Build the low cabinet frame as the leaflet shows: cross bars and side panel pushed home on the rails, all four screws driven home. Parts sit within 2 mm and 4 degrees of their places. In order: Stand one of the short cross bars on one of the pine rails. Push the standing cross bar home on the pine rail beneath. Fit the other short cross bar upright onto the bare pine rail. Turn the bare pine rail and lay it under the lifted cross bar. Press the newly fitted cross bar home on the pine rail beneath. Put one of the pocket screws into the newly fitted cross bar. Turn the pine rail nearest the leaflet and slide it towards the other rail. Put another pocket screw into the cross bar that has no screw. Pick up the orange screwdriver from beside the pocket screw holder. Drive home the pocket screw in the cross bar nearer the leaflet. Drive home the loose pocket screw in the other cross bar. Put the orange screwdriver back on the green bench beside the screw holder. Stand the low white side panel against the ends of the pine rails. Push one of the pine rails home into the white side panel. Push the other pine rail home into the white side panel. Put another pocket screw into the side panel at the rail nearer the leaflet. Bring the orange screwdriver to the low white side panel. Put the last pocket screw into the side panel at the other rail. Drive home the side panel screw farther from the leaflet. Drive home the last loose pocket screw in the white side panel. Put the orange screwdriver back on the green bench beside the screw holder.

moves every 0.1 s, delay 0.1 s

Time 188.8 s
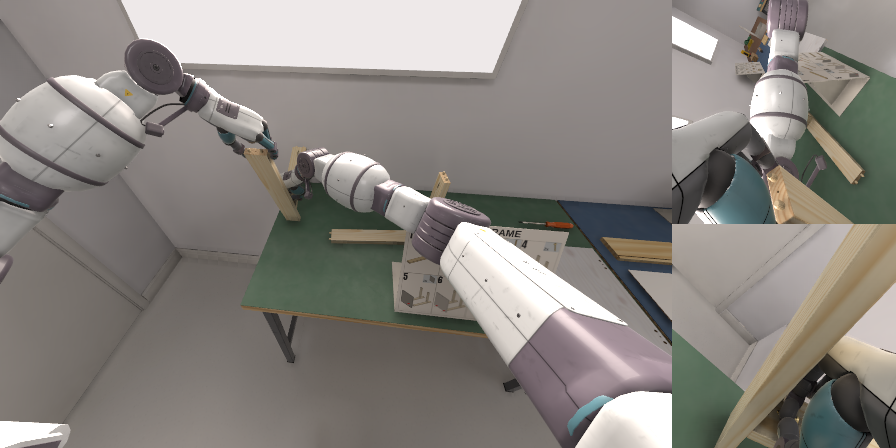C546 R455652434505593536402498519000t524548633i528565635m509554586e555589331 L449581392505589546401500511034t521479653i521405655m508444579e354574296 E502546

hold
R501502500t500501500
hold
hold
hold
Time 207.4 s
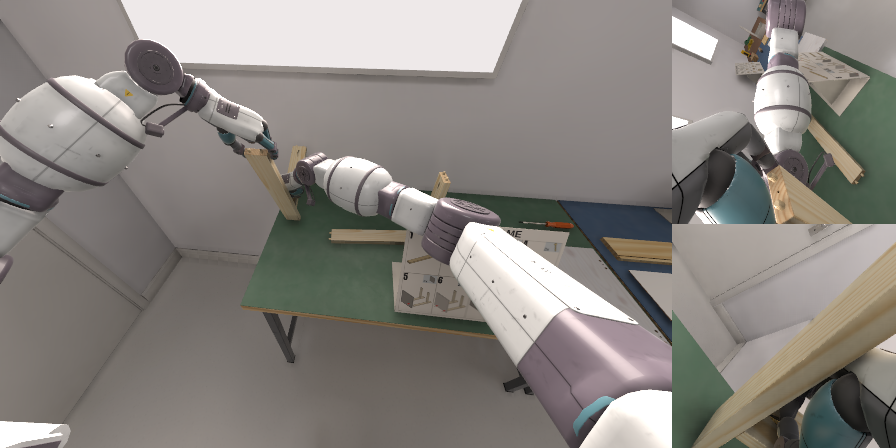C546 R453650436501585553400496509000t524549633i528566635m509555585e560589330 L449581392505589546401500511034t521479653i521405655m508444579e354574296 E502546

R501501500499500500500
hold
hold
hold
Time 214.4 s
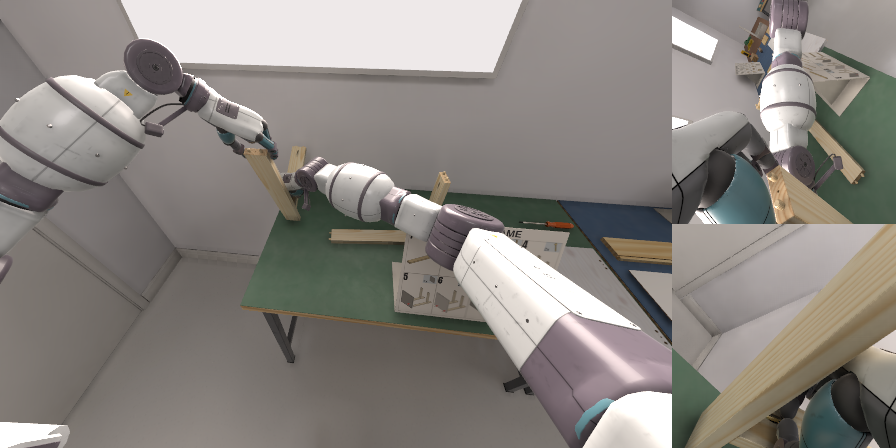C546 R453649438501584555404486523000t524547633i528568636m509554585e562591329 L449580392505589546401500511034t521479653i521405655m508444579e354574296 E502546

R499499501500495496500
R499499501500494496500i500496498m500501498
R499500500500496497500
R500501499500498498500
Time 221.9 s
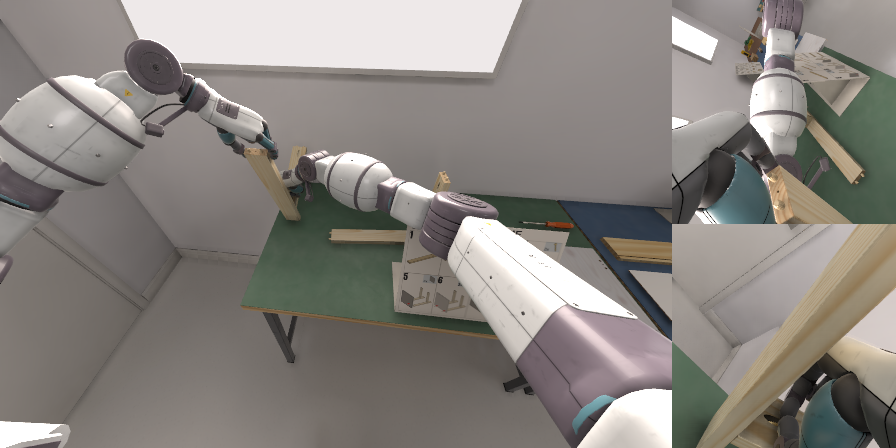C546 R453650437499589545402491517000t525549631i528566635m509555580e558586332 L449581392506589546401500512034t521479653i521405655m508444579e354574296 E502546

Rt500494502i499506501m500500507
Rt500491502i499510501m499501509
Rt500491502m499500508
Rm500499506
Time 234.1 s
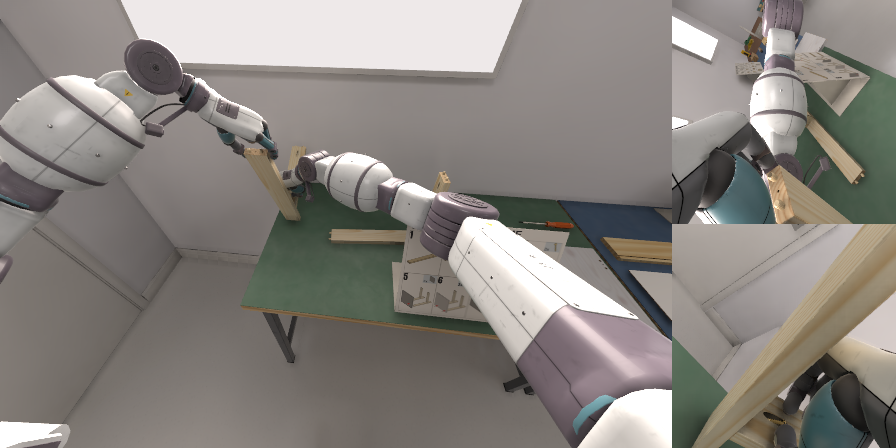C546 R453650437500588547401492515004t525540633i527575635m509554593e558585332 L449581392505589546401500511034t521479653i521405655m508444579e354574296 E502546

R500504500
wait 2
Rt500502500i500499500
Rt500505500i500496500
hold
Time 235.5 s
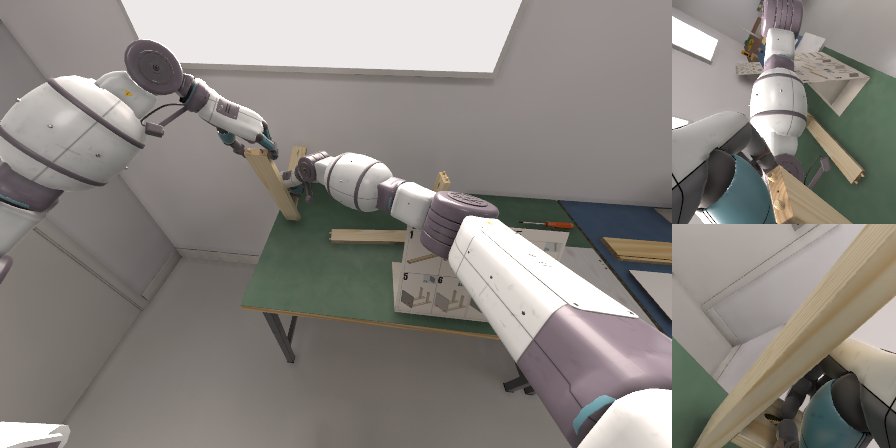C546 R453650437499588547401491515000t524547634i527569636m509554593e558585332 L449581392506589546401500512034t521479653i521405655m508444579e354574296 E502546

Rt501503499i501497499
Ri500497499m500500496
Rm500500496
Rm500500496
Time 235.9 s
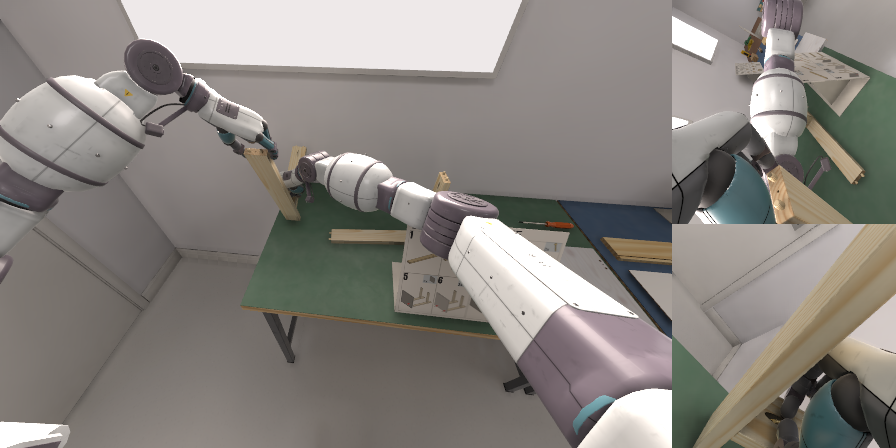C546 R453650438499588547401491515000t524547633i528569635m509553589e558585332 L449581392506589546401500511034t521479653i521405655m508444579e354574296 E502546

Rm500500496
hold
R500501500m500501497
hold
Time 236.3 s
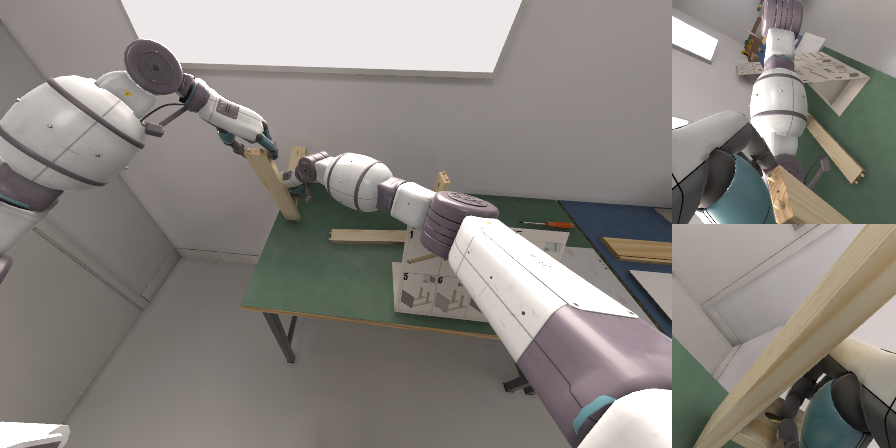C546 R453650437499588547401491515000t524547633i527569635m509554583e558585332 L449581392506589546401500511034t521479653i521405655m508444579e354574296 E502546

R500500500
R500499501m500501498
hold
R500499502498500501500
R500499501495501502500
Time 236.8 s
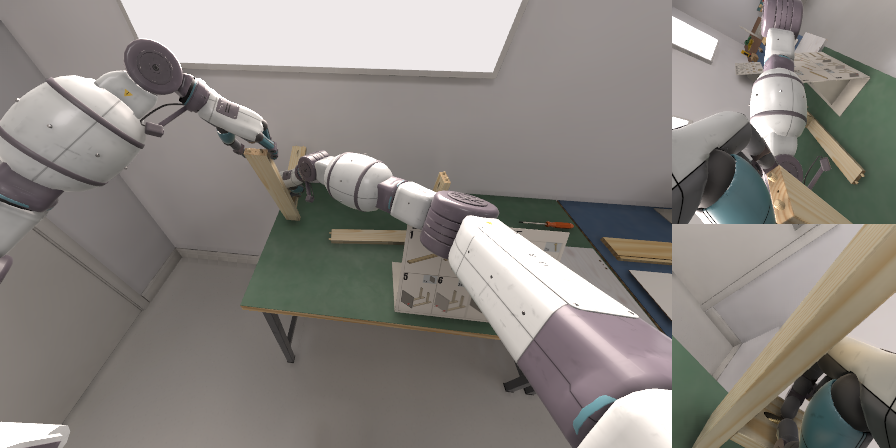C546 R453650438500588547401492515000t524547633i527569635m509555581e558585332 L449581392506589546401500511034t521479653i521405655m508444579e354574296 E502546

R500500501494502503500
R500500500496502502500
hold
hold
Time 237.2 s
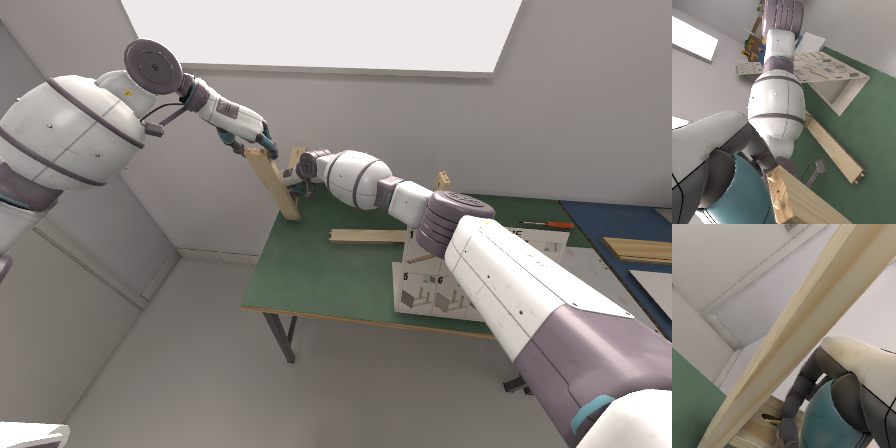C546 R453650438498591542402490517000t524547633i527568635m509555580e556585332 L449581392506589546401500511034t521479653i521405655m508444579e354574296 E502546

hold
hold
hold
hold
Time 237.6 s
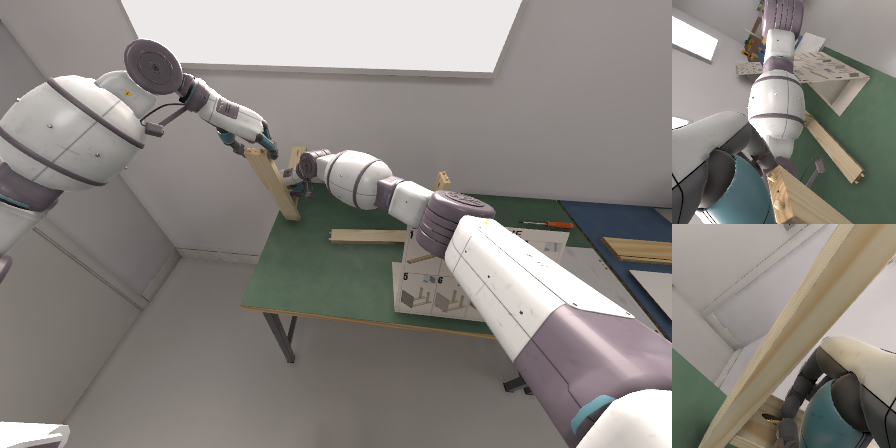C546 R453650438498591542402490518000t524547633i527568635m509555580e556585332 L449581392506589546401500511034t521479653i521405655m508444579e354574296 E502546

R501501501
hold
hold
hold
R500499500
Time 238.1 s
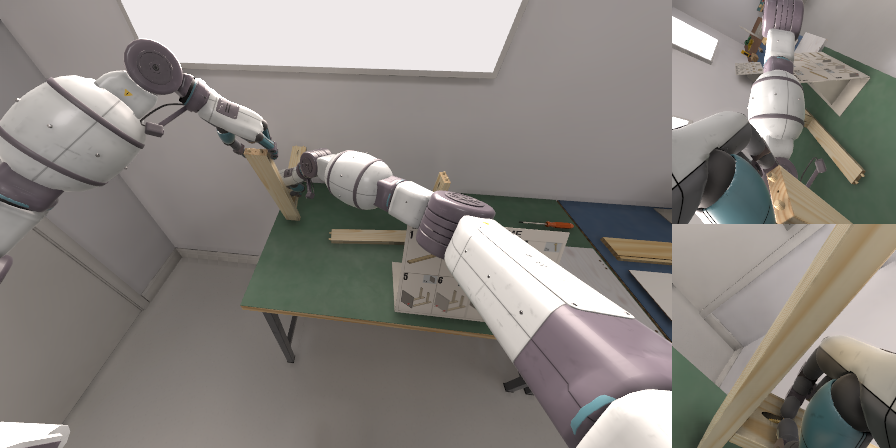C546 R453650438498591542402490518000t524547633i527568635m509555580e556585332 L449581392506589546401500511034t521479653i521405655m508444579e354574296 E502546

R500498502
R500497503
R500498503
R500498502
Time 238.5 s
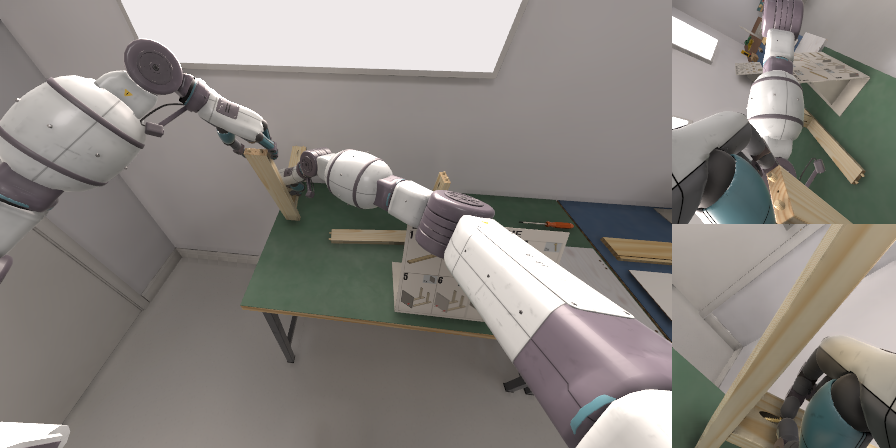C546 R453649439498591542402490518000t524547633i527568635m509555580e556585332 L449581392506589546401500511034t521479653i521405655m508444579e354574296 E502546

R500498502
R500498502i500498500m500500501
Ri500499500m500500502
Rm500499503
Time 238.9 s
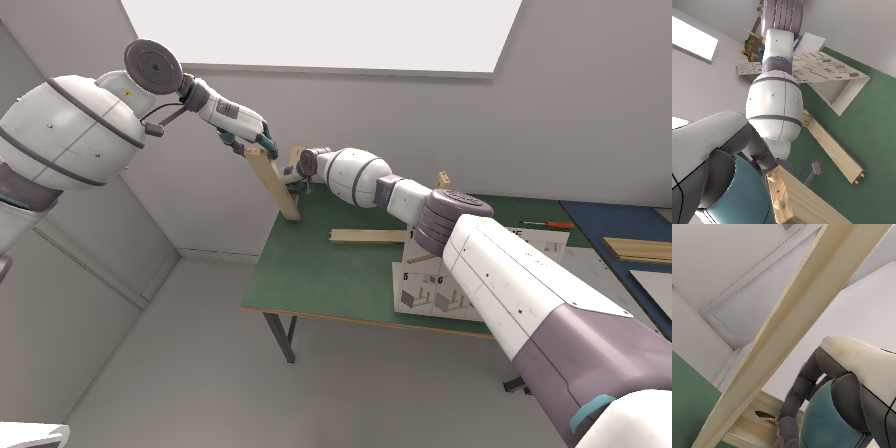C546 R453648439498591542402490518000t525549632i528567634m509555580e555584332 L449581392506589546401500511034t521479653i521405655m508444579e354574296 E502546

Ri500499500
hold
R500496499t500502499i500498499m500500499
R500490498
R500484498t500501500i500499500
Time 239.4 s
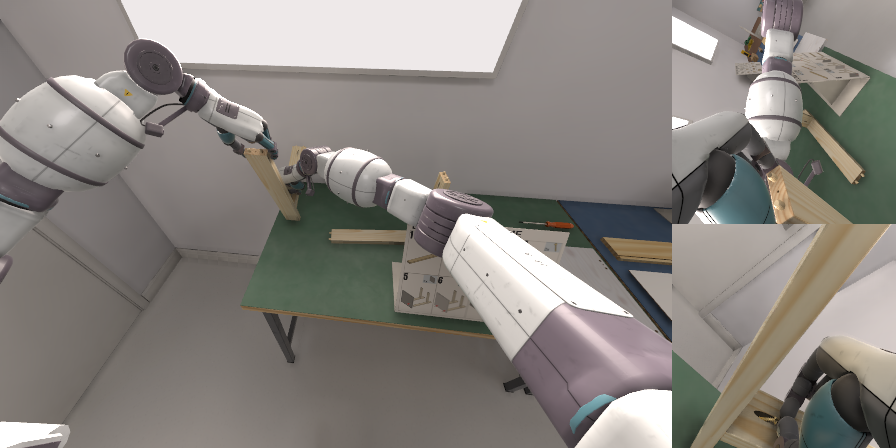C546 R453648439498591542402490518000t525549632i528566635m509554583e555584332 L449581392506589546401500511034t521479653i521405655m508444579e354574295 E502546

R500482497m500500501
R500486498m500500502
R499493499
R499499500m500500502
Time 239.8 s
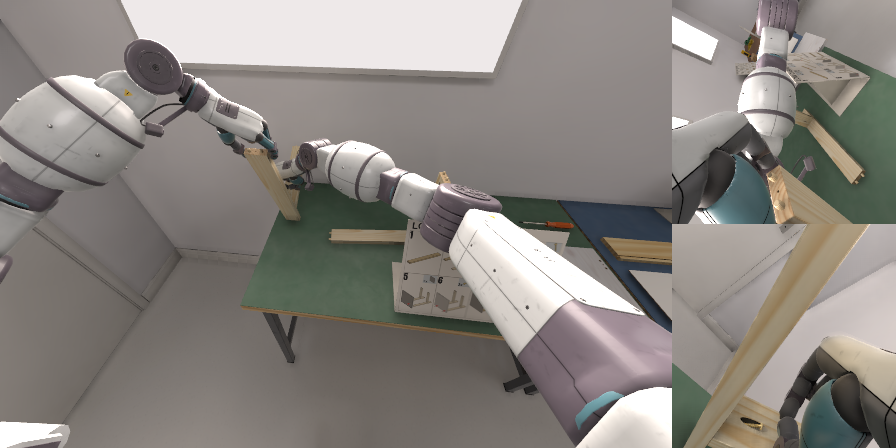C546 R453641438498591542402490518000t524549633i528566635m509554583e558582333 L449581392506589546401500511034t521479653i521405655m508444579e354574296 E502546

hold
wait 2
Rt500501501i500500502
Rt500494507i497512512m500500501
Rt499472519i495535520m500500503 L500500500
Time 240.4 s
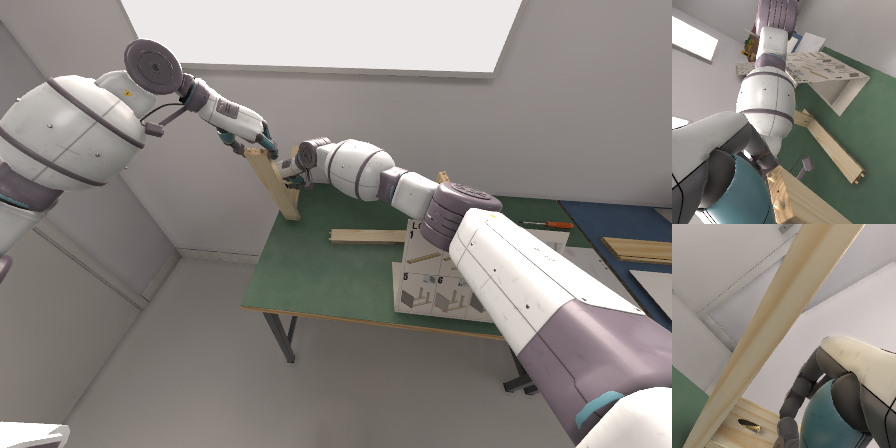C546 R453641438498591542402490518000t524548634i527567637m509554585e558581333 L449581392506589546401500511034t521479653i521405655m508444579e354574296 E502546

Rt496451520i494551516
Rt497448512i497546506m500500507
Rt499463501
Rt500483497i500510498
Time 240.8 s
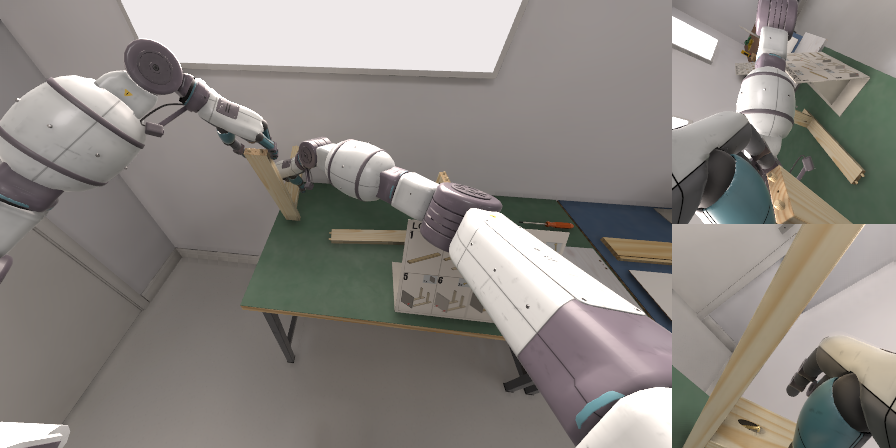C546 R453641438498591542402490518069t521498655i521620655m509554590e558581333 L449581392506589546401500511034t521479653i521405655m508444579e354574296 E502546

Rt500493498i500506498
hold
Rt500505501i500495501 L500500499
R500499496499500500500t500509501i500490501 L499504492t502470493i505529493
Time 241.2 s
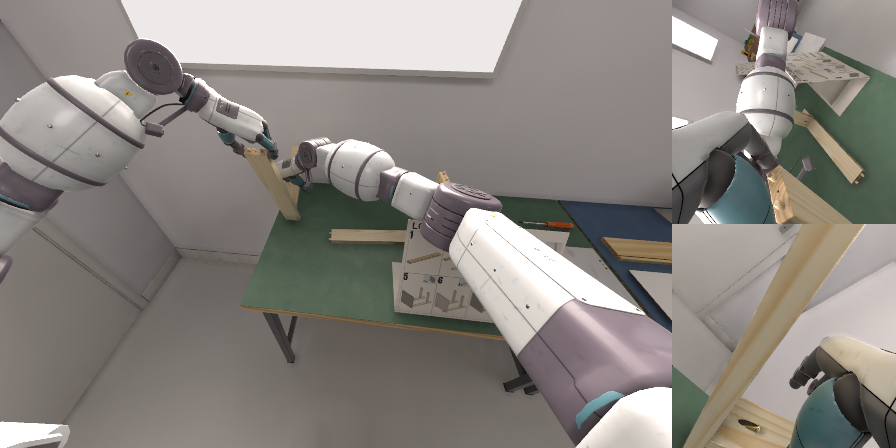C546 R453641438498591542402490518084t521487652i521628653m509554593e558581333 L449581392506589546401500511034t521479653i521405655m508444579e354574296 E502546

R499499492497499500500t500512501i500487501 L498508484499500501500i504528494
R499498488496499499500t500511500i500488500 L497513476t501471494
R498498485495498499500t500511500i500489500 L496516472498500500500i504527494
R498498484494498499500t500511500i500489500 L496521468498500500500t502472494
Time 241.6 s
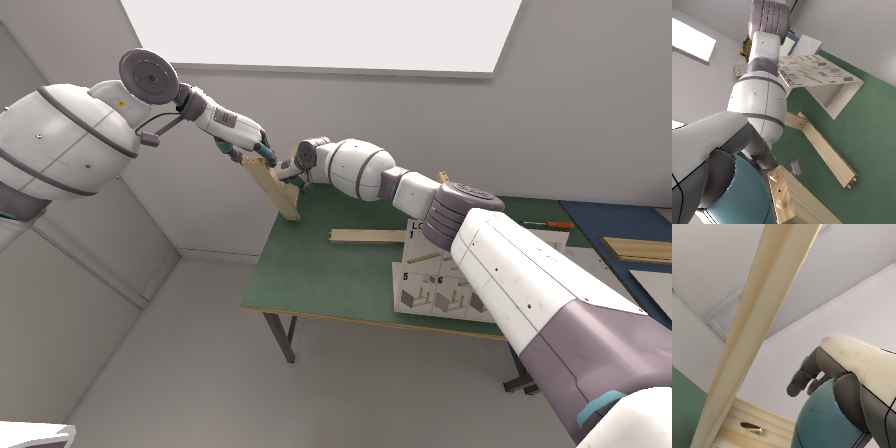C546 R453641435498592538402491517062t522501653i521613654m509554593e559581333 L448584385505589545401500512034t521479653i521405655m508444579e351574292 E502546

R498500484493498500500t500512500i500489500 L496524467498500501500
R498501483493499500500t500512500i500489500 L496527466497500501500
R499503482493499499500t500511500i500489500 L496530465
R499505482493498499500t500510500i501489500 L496533464496500500500
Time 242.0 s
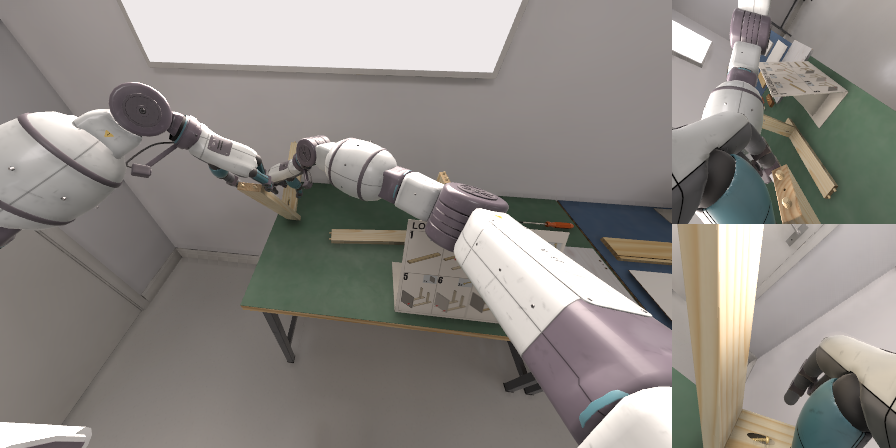C546 R452641428498595530401493516042t522515653i521599654m509554593e561581333 L446593372505590543401500511034t520479653i523405655m508444579e344575280 E502546

R497507482492498499500t500509500i501489501 L496534464i503526495
R497509484492498499500t500509500i501489501 L496535466496500501500
R498510485492498499500t500509500i501489500e496500500 L496536468
R499511487493499499500t500510500i501489500 L497536472497501500500
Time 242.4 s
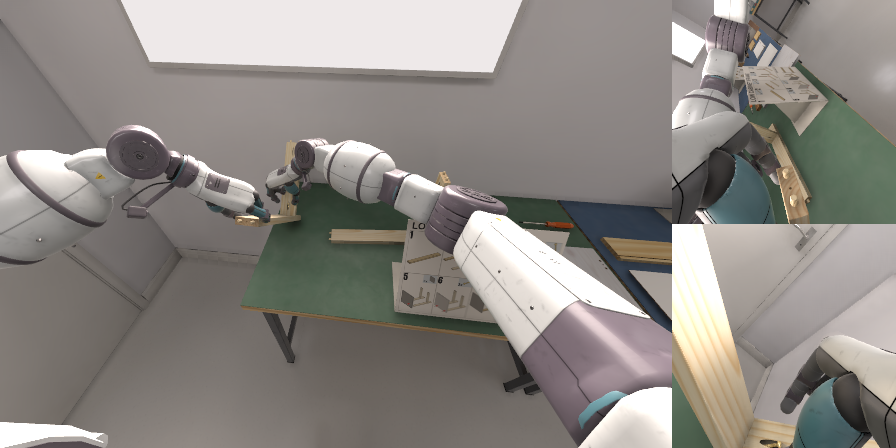C546 R451644420498598520401496513024t521526653i523586655m509554593e561583333 L445607357504592540401499511034t520479653i523405655m508444579e338573267 E502546

R499511489493499499500t500510500i501493500 L497535474497501500500
R498511491494499499500t500511500i501495500 L498534478497500500500
R499511493494499499500t500501499i500497499 L498531481497500500500
R500509495495499499500t501507498i502488497m500500498 L498526485
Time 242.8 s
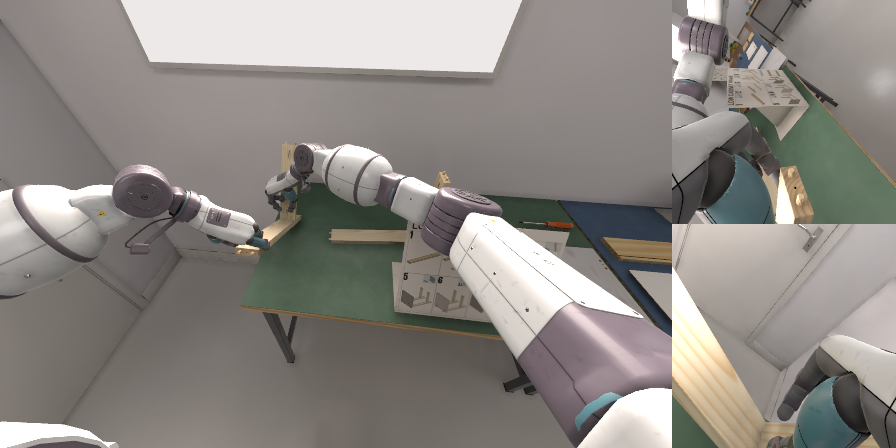C546 R451648415500599511401498512007t522537653i524576655m509554593e559584333 L444621347504593537401500511034t521479653i522405655m508444579e334571258 E502546

R499508496496499499500t500501500i500498500m500500501 L498522487498500500500
R499505498t500502501i500501501m500500501 L499514492
R500502499t499501501m500500501 Lt503473494
Rt500502499i500498499
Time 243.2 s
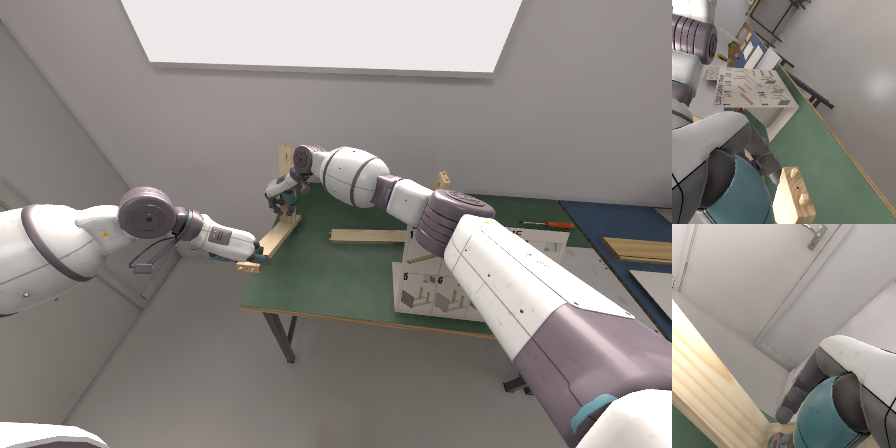C546 R451651414500600507401500511004t522539653i524573655m509554593e556585332 L443629342504594535401500511034t521479653i522405655m508444579e333571254 E502546

R501501500t500502500i500501500
hold
L500500500499501501500
R500500500500501500500t500501500
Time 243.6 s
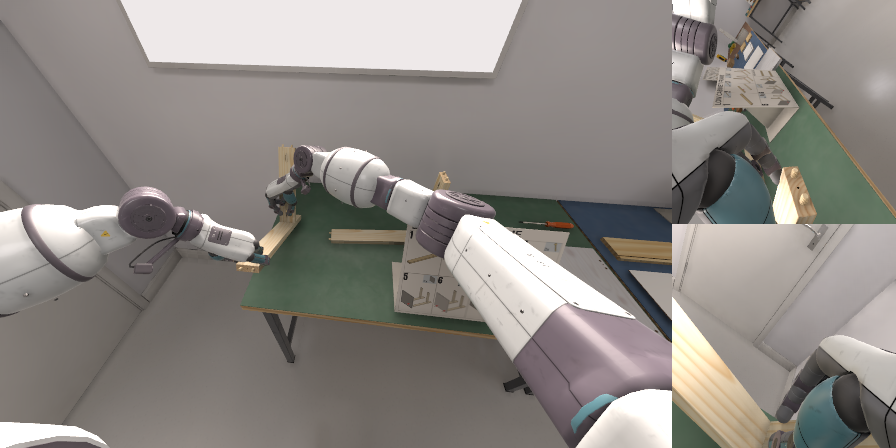C546 R451651414501600507401500511003t522541653i524574655m509554593e556585332 L443629342504594535401500511034t521479653i522405655m508444579e333571254 E502546

R501502503501507502500
R503504506502513504500
R504506506502511504500
R502504505
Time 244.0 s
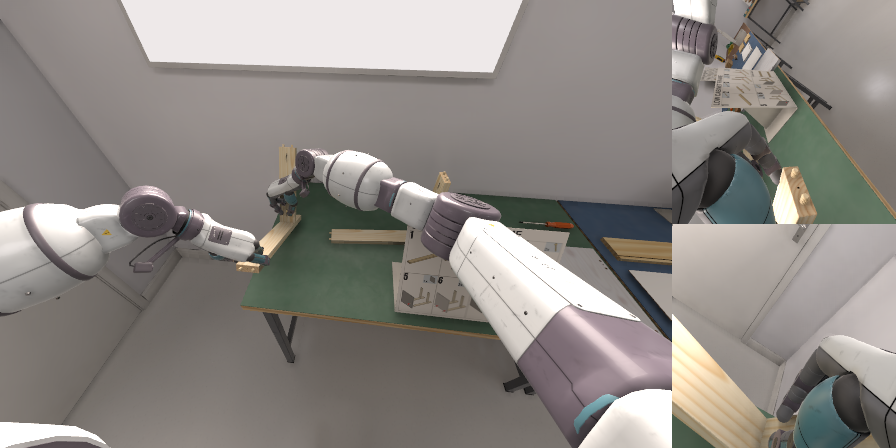C546 R451652415498600508403496522002t522542653i524575655m509554593e559586332 L443629342504594534401500512034t522479653i522405655m508444579e333571255 E502546

R501503505501501501500 L500499500
R499502504
R500502502
hold
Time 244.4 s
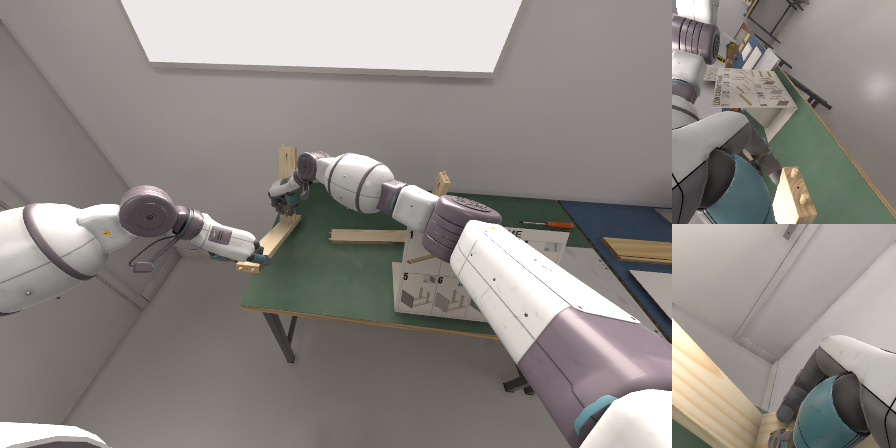C546 R451653417497600510403495524002t522542653i524575655m509554593e560587331 L443629342504594534401500512034t522479653i522405655m508444579e333571255 E502546

hold
hold
R500501501500499501500i499500500
R500502501500498501500
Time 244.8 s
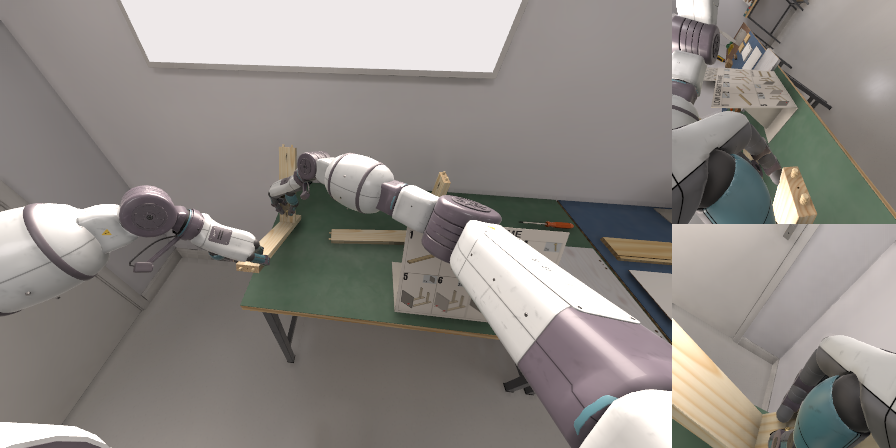C546 R451653417497599510403495524002t522542653i524575655m509554593e559587331 L443629342504594534401500512034t522479653i522405655m508444579e333571255 E502546

R500502501500498501500
hold
Lt504472494
hold
Rt499500500
